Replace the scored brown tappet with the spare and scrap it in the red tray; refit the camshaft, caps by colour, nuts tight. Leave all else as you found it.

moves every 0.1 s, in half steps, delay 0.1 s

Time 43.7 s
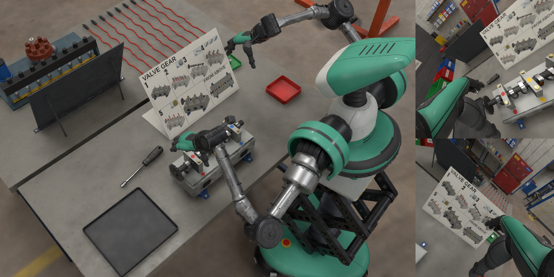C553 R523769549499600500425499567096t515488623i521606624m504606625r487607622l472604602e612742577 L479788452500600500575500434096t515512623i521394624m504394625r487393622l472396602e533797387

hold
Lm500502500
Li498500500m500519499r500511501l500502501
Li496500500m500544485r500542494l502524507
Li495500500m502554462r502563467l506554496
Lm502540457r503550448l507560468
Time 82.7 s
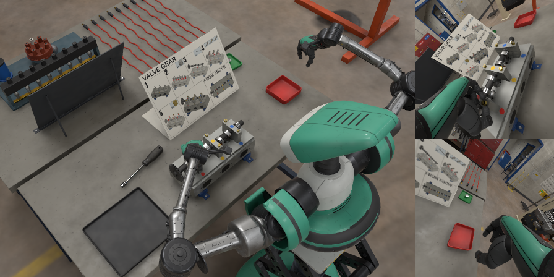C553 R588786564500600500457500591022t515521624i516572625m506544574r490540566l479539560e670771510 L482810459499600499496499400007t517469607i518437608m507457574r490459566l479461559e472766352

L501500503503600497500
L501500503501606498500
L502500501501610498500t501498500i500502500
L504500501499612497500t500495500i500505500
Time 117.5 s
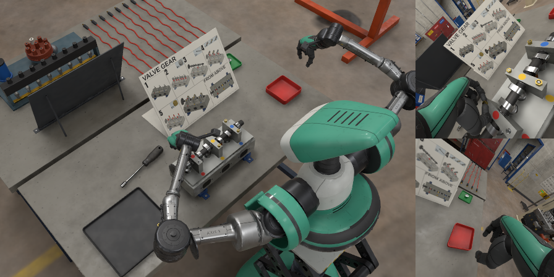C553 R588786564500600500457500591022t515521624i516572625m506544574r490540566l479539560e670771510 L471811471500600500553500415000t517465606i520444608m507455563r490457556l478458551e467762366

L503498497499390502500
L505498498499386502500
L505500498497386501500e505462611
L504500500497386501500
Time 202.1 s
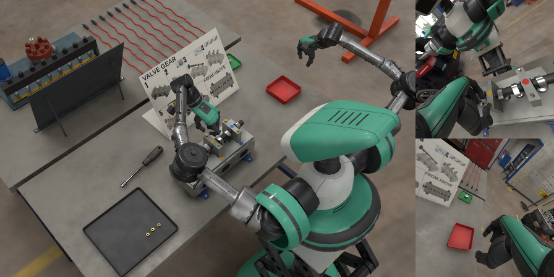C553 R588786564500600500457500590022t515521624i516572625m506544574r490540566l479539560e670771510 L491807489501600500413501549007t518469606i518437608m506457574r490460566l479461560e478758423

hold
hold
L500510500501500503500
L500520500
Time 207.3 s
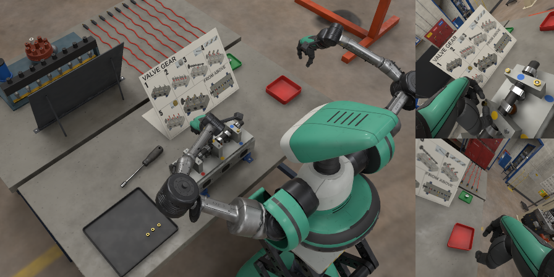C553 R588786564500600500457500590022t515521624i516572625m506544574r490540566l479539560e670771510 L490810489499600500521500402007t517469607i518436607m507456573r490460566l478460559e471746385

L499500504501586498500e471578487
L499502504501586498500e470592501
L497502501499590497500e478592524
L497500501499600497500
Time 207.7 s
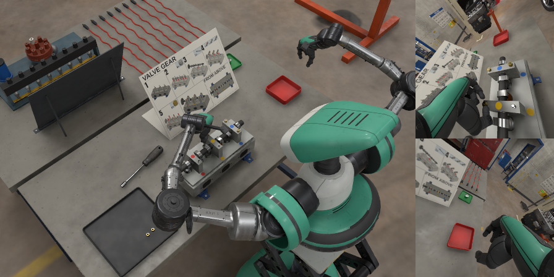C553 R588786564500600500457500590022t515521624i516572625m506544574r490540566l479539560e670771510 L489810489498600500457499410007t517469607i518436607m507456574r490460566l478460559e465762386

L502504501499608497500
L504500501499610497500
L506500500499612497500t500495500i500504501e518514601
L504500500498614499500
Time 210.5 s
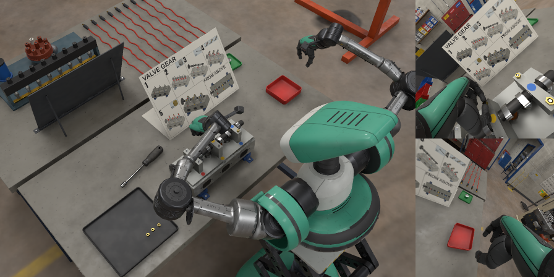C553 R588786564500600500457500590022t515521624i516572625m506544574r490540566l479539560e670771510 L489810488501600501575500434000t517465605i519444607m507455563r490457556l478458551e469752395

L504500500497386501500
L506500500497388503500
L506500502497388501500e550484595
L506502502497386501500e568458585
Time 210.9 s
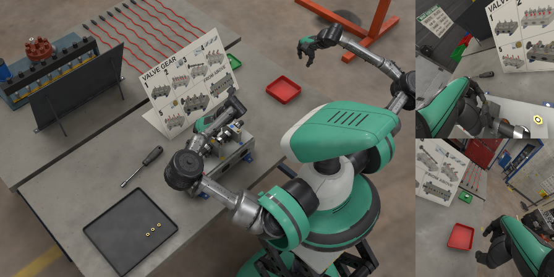C553 R588786564500600500457500590022t515521624i516572625m506544574r490540566l479539560e670771510 L490811488501600501599499511000t517465605i519444607m507455563r490457556l478458551e478747415

L506500502497386501500t501497499i501504498e582446578
L503500503499386502500t500499500i500501500e567474566
L503500503499408502500t500501500i500499500
L501500503498452499500t500502500i500498500
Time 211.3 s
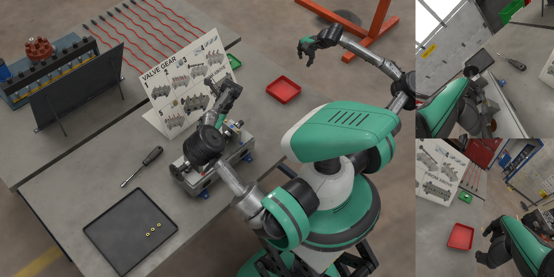C553 R588786564500600500457500591022t515521624i516572625m506544574r490540566l479539560e670771510 L490811488499600501567500574001t517465606i518443608m507455563r490457556l478458551e489741426

L500500500498506499500t500503501i500498500
L501500498500562500500t500503500i500498500e493476474
L499498497500600500500i499497500
L499498497500612500500i499496500m500501503r500501502l500501501
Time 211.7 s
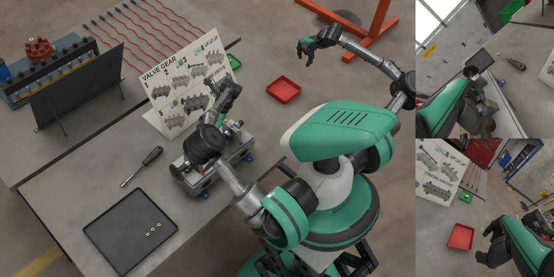C553 R588786565500600500457500590022t515521624i516572625m506544574r490540566l479539560e670771510 L490811488500600500580500560005t517468606i518440608m507455563r490457556l478458551e490740427

L498500499500612500500m500501506r500504504l501503503
L496498500500612500500m500500506r500501505l501502505
L497498501500612500500t500500501m499500506r500501503l500501503
L497498501501612498500m499500505r500499504l500500502e454518401
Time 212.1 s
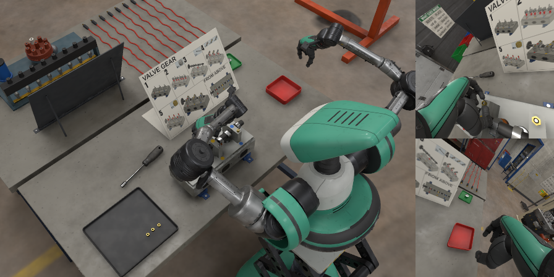C553 R588786564500600500457500590022t515521624i516572625m506544574r490540566l479539560e670771510 L490811488499600500596500471007t517469606i518437608m507456570r490459561l479461555e479738406

L497498501501612498500m500500502r500500504l500500502
L497498501501614498500m500500502e461542404
L497500501501608498500r500500502l500500502
L497500501503598499500r500500502
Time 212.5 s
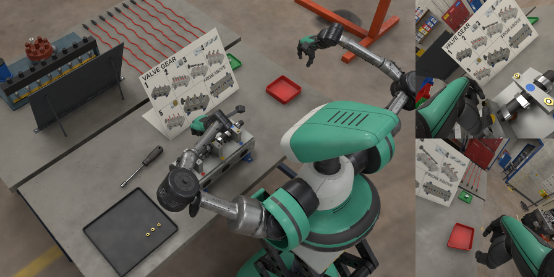C553 R588786564500600500457500590022t515521624i516572625m506544574r490540566l479539560e670771510 L489810489499600499543499410007t517469606i518436608m506456573r490459564l478461557e470746388

L499500504503590499500m500500501r500501501l501500502e482540461
L499500502501586498500r500501501
L499498504501584498500e482556497
Re501500498 L499500504501588496500e478582518
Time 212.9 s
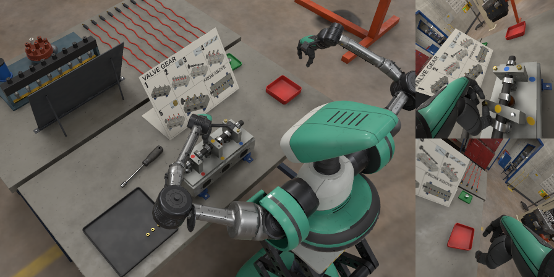C553 R588786564500600500457500590022t515521624i516572625m506544574r490540566l479539560e670771510 L489810489498600500487499401007t517469606i518436608m506457574r490460566l479461559e468752383

L499502502499596497500e483588541
L500502500499604497500
L502502501499610497500
L504500501499612497500t500497500i500503500e515516597
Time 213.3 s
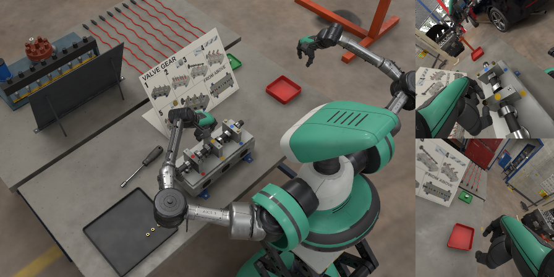C553 R588786564500600500457500590022t515521624i516572625m506544574r490540566l479539560e670771510 L489811489499600500418499443007t517469606i518436608m506457574r490460566l479461559e465769395

L506500500498614499500t501495500i501505500
L506500500498614499500i501505500
L504500500498614499500t500498500i501505500e544498606
L504500500498602499500t500503500i501505500
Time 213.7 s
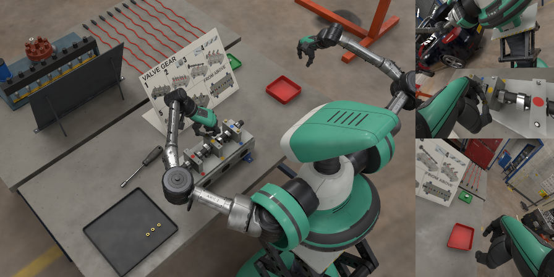C553 R588786564500600500457500591022t515521624i516572625m506544574r490540566l479539560e670771510 L490811489500600502403500523001t518465607i519442608m506457574r490460566l479461559e472771416

L503498499497562501500i500501500
Lt500499498i500503498m500500499r500500499
L499500497t500494497i500505496m500500497r500500497l500500497
L499500497497500501500t501493497i501506496
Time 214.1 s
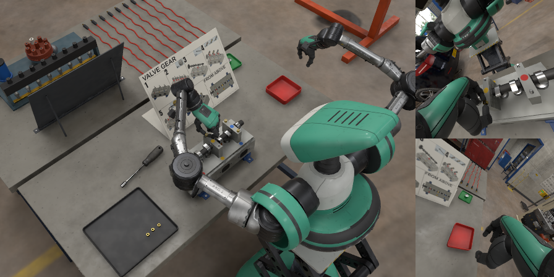C553 R588786564500600500457500590022t515521624i516572625m506544574r490540566l479539560e670771510 L491811489500600501412499548001t518466606i519443608m506456573r490460565l479461558e476770423

Lt501497499i501503498m500500497r500500497
Li501504499m500500497r500500497l501499498
L498498499500490500500t500497499m500500497r500500497l501499498
L498500499500450500500m500500497r500500497l500499498e478498462
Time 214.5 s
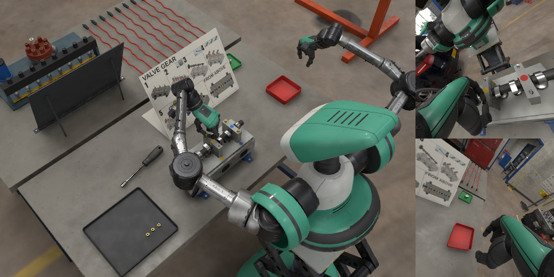C553 R588786565500600500457500590022t515521624i516572625m506544574r490540566l479539560e670771510 L490811489500600500411500546000t518465606i519444608m506456569r490460561l479460555e475770423

L496500499502408501500t500496499i500505498m500500497r500500497l500500498
L496498499502390501500t501495498i501506497m500500497l500500498
L496500499501386498500m500500497r500499498l500499498e463498394
L496500500501386498500t501494497i501507496
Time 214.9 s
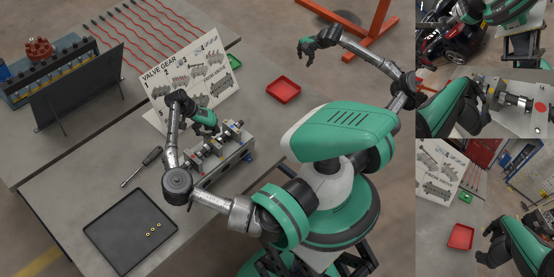C553 R588786564500600500457500590022t515521624i516572625m506544574r490540566l479539560e670771510 L490811489499600499403499475000t517465606i519444608m506456565r490460558l479459552e467770405

L496498499503386499500t501493497i501508496m500499498l500499499
L497498497503390499500r499499499l500499499e491476411
L499498497503394499500t502493497m500499499
L499498497502400501500r500499499
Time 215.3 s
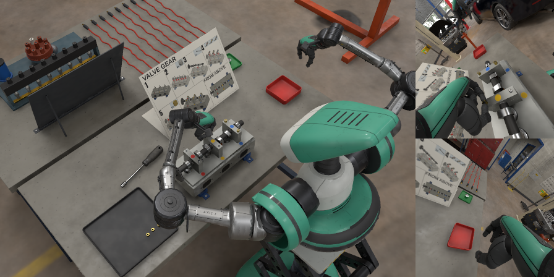C553 R588786564500600500457500590022t515521624i516572625m506544574r490540566l479539560e670771510 L489811489499600499444499417000t517464606i519444608m506455563r490459557l478458551e465767390

L501496498502404501500
L501496498502406501500
L503498499502406501500r499499499
L503498499502404501500
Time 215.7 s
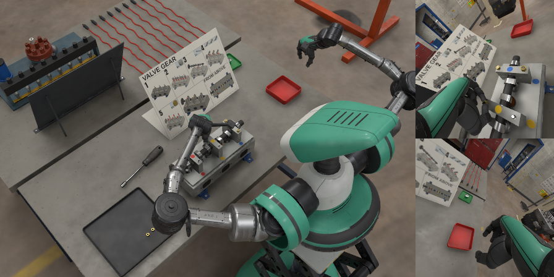C553 R588786564500600500457500590022t515521624i516572625m506544574r490540566l479539560e670771510 L489811489500600499511499401000t517464606i519445608m506455563r490458556l478458551e465761383

L504498500499396502500
L504498500499390502500e519462582
L504498500501386503500
L504498500499386504500
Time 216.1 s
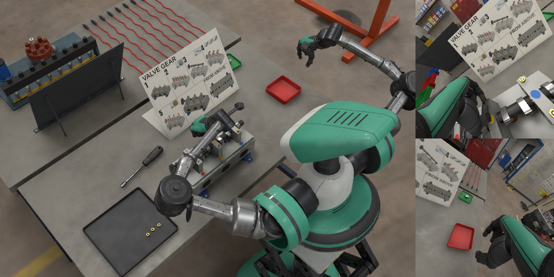C553 R588786564500600500457500590022t515521624i516572625m506544574r490540566l479539560e670771510 L489811488501600501584500445000t517464606i519445608m506455563r489457556l478458551e469754399

L506498502499386502500e541482607
L506498502499386502500e556458596
L506500500497386501500e573440589
L506498502497386501500t501495498i501506497e583438580
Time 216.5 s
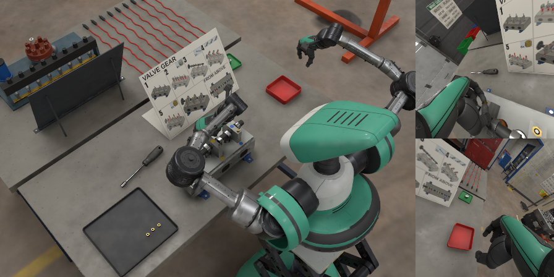C553 R588786564500600500457500590022t515521624i516572625m506544574r490540566l479539560e670771510 L490811488500600501599499515000t517464606i519445608m506455563r489457556l478458551e476749414

L504498501497386501500t500499499i500502499e574462570
L503498503499396502500t500501500i500499500
L503498503499438502500t500501500i500499500
L502500501500488500500t500502500i500499499
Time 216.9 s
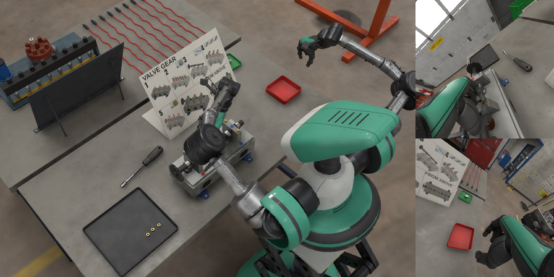C553 R588786565500600500457500591022t515521624i516572625m506544574r490540566l479539560e670771510 L490811488499600500559500581002t517465606i518442609m506455563r489457556l478458551e490743429

L499500497500548500500t500503500i500499499e497478480
L499498497500592500500t500505500i499494499m500501502r500501502l500501501
L499496497498610499500t500503501m500501506r500501504l500502503
L498498499498612499500t501501501l501502506
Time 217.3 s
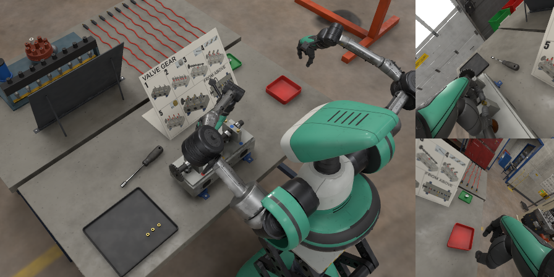C553 R588786564500600500457500590022t515521624i516572625m506544574r490540566l479539560e670771510 L490811488500600500592500538008t517470606i518437608m506456565r490459558l478459552e487738421

L497500501500612500500i500499500m500500506r500501506l501501503
L497500501501612498500m500500506l500500502
L497498501501612498500i500501500r500501505l500500502e452516401
L497498501503612499500r500500502
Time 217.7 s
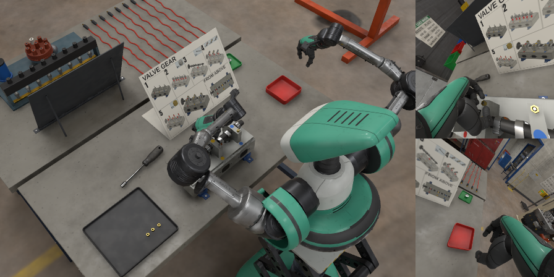C553 R588786564500600500457500590022t515521624i516572625m506544574r490540566l479539560e670771510 L490810489500600499590500457008t517470607i518436608m506456573r490460564l478460557e477739403

L497498501501612498500r500500502e459540404
L497498501501610498500l501500501
L497500501503600499500e477542436
L497500501503590499500l500500501
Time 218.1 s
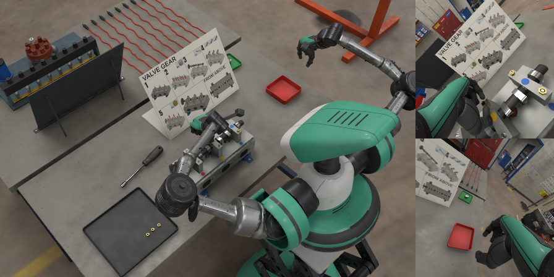C553 R588786564500600500457500590022t515521624i516572625m506544574r490540566l479539560e670771510 L489810489499600499532500405008t517469607i518437608m506456574r490460566l479460558e470748386

L497500501501586498500
L497500503501586498500l500501501e481556493
L499502504501586498500e478574513
L499502502499594497500e482586532
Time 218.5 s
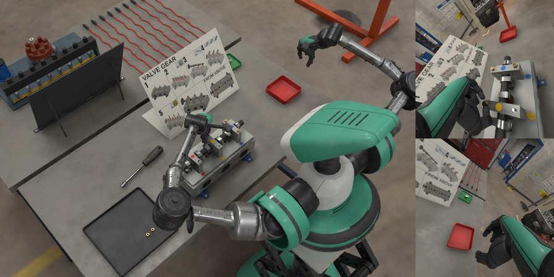C553 R588786564500600500457500590022t515521624i516572625m506544574r490540566l479539560e670771510 L489810489498600500468499405008t518469607i518437608m506456574r490460566l478461559e466759384

L499502502499602497500
L501500503500608496500
L504502501499612497500t500498500i500501500
L504500500498614499500t500495500i501505500e522514602
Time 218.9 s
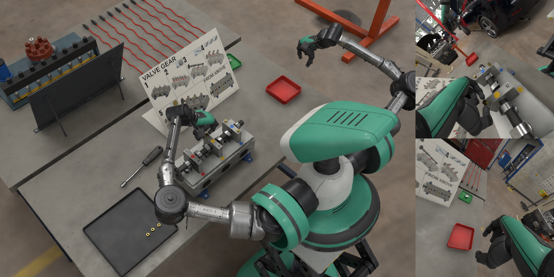C553 R588786564500600500457500590022t515521624i516572625m506544574r490540566l479539560e670771510 L489811489499600501411499455007t518469607i518437608m506456574r490460566l478461559e466770399

L504500500498614499500
L504500500498614499500i501505500e542498605
L505500498498610499500i499500500
L505498498497576501500t500499500i499499500
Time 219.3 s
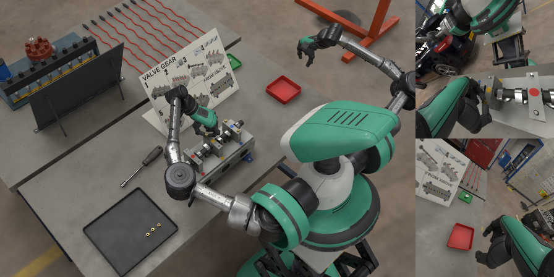C553 R588786564500600500457500590022t515521624i516572625m506544574r490540566l479539560e670771510 L490811489500600502404499527001t518465607i519442608m506456574r490460566l478461559e471771415

L503500499t500501499i500503499
L501498498497506501500t500497497i501506497m500500497r500500497l501499498
L501498498t501494496i502508496
L500498500497496501500m500500497r500500497l501499497
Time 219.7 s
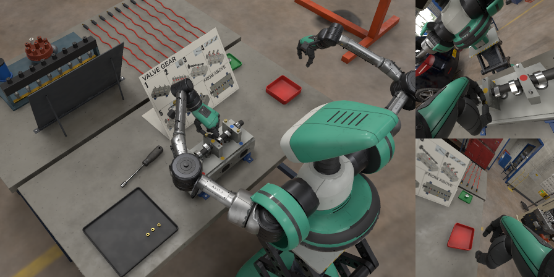C553 R588786564500600500457500590022t515521624i516572625m506544574r490540566l479539560e670771510 L490811489500600501413500549000t518465606i519444607m506456571r490460564l479460558e476771423

L497498501499462502500t501493497i501507497m500500497r500500497e485496473
L497498501500418500500m500500497l500500498
L496498499500394500500m500500497r500500497l500500498e457500405
L496498499500388500500m500500497l500500498
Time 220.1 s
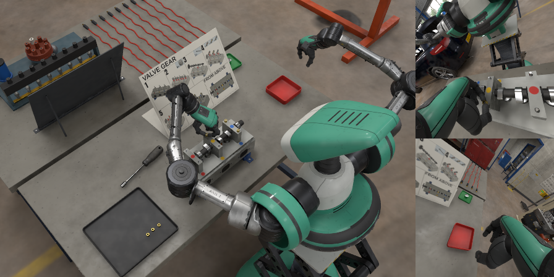C553 R588786564500600500457500590022t515521624i516572625m506544574r490540566l479539560e670771510 L490811489499600500401499511000t518465606i519444607m507456568r490460561l479460555e472771417

L496498499500386500500m500500497r500499497l500499498
L496498499503386499500e478486394
L496498499503388499500m500500497r500499498l500499498
L498498499503392499500
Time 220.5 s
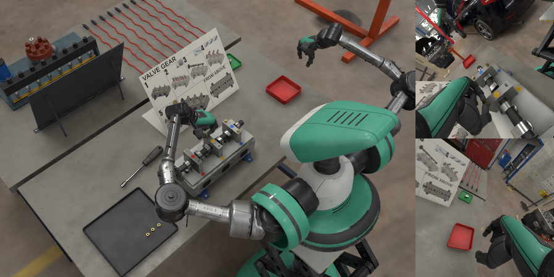C553 R588786564500600500457500590022t515521624i516572625m506544574r490540566l479539560e670771510 L489811489499600499425499434000t518464606i519444608m507456565r490459558l478459553e465769396

L499498497502398501500m500499498r500499498l500499498
L501498498502404501500e504464461
L501498498500406500500
L501498498500406500500
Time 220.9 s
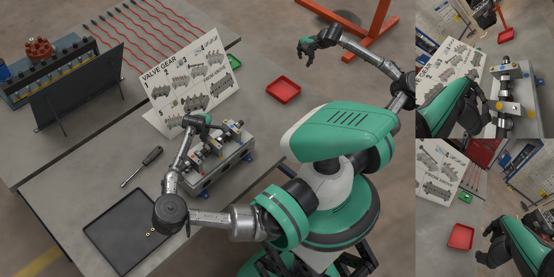C553 R588786564500600500457500590022t515521624i516572625m506544574r490540566l479539560e670771510 L489811489500600500497500400000t518465606i519444608m507455563r490458556l478458551e465762383

L503498499500404500500
L503498499499398502500
L504498500499392502500
L504498500499388502500
